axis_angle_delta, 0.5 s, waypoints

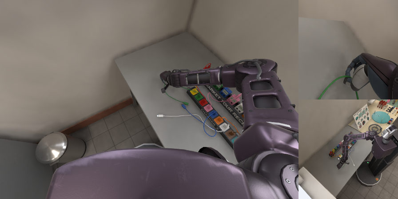R 543 -97 822, 13 -13 -98, 87 50 5, 0, tips 14 35 91, 17 42 92, 5 38 53, -8 36 47, -18 35 43. Base. Head 0 63. Camera 114 -2 1433, 45 0 -89, 0 -100 0

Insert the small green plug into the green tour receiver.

position: 0.7 2.1 0.0; rotation: -0.32 -0.90 -0.31 0.1; thumb: 0.2 1.0 -0.6; index: 0.1 -0.9 -0.6; middle: 0.0 0.0 0.0; ring: 0.0 -0.1 0.0; little: 0.0 0.0 0.0
base: 0.0 0.0 0.0
head: 0.1 -0.1
